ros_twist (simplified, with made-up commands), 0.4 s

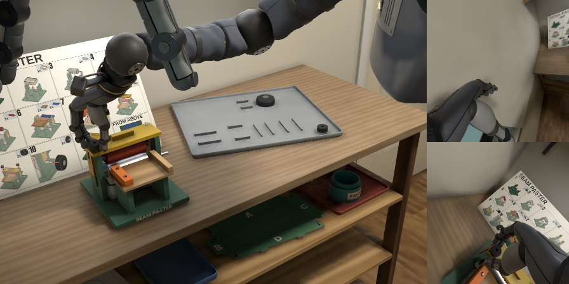R 637 -85 152, 0 0 -100, 90 -44 0, 27, tips 14 24 124, 24 66 126, 6 67 126, -10 43 56, -22 42 51. L 397 464 514, 0 0 -100, -100 0 0, 96, tips 15 12 123, 21 -106 124, 4 -106 125, -13 -107 122, -28 -104 102. Base. Camera 282 738 619, 12 -87 -48, -99 -12 -4

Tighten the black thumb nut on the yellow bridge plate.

right_twist: {linear: {x: -0.002, y: 0.000, z: 0.000}, angular: {x: 0.00, y: 0.00, z: 1.85}}
right_gripper: {position: 0.029}
right_thumb: {thumb_x: 0.003, thumb_y: 0.002, thumb_z: 0.000}
right_index: {index_x: 0.000, index_y: 0.004, index_z: 0.000}
right_middle: {middle_x: 0.000, middle_y: 0.000, middle_z: 0.000}
right_ring: {ring_x: 0.001, ring_y: -0.002, ring_z: 0.008}
right_little: {little_x: 0.000, little_y: -0.003, little_z: 0.010}
left_twist: {linear: {x: 0.000, y: 0.000, z: 0.000}, angular: {x: 0.00, y: 0.00, z: 0.00}}
left_gripper: {position: 0.096}
left_thumb: {thumb_x: 0.000, thumb_y: 0.000, thumb_z: 0.000}
left_index: {index_x: 0.000, index_y: 0.000, index_z: 0.000}
left_middle: {middle_x: 0.000, middle_y: 0.000, middle_z: 0.000}
left_ring: {ring_x: 0.000, ring_y: 0.000, ring_z: 0.000}
left_little: {little_x: 0.000, little_y: 0.000, little_z: 0.000}
cmd_vel: {linear: {x: 0.000, y: 0.000}, angular: {z: 0.000}}
